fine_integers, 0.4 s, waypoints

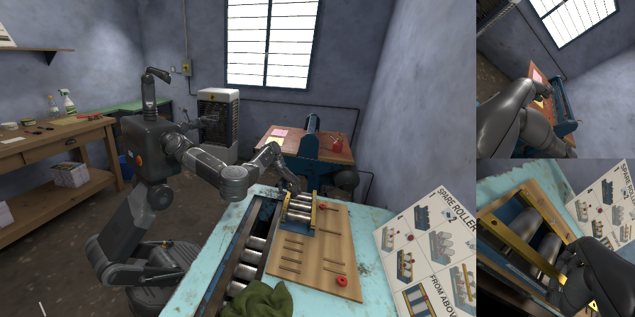R 328 -590 88, -25 -12 -96, 44 -90 0, 4, tips 18 33 106, 18 59 108, 7 45 62, -10 43 56, -22 42 50. L 522 143 259, 65 -75 10, -76 -65 4, 96, tips 15 12 123, 21 -106 124, 4 -106 125, -13 -107 122, -28 -104 102. Base. Camera -423 -1007 651, 65 64 -42, 71 -71 3
32773,-59014,8826,29700,6818,-4265,441,1785,3276,10636,1805,5941,10843,658,4493,6247,-997,4333,5561,-2191,4204,5049,52161,14271,25941,16175,-6991,17533,9600,1503,1199,12309,2111,-10564,12424,397,-10618,12530,-1256,-10690,12154,-2814,-10436,10222,0,0,0

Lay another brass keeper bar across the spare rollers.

32936,-58988,8276,29900,7013,-3488,0,1759,3968,10236,1996,5061,10345,658,4495,6238,-1027,4273,5586,-2154,4204,5047,52152,14275,25937,16170,-7009,17547,9600,1501,1195,12310,2112,-10563,12425,397,-10616,12531,-1257,-10692,12153,-2815,-10436,10223,-10,-8,2
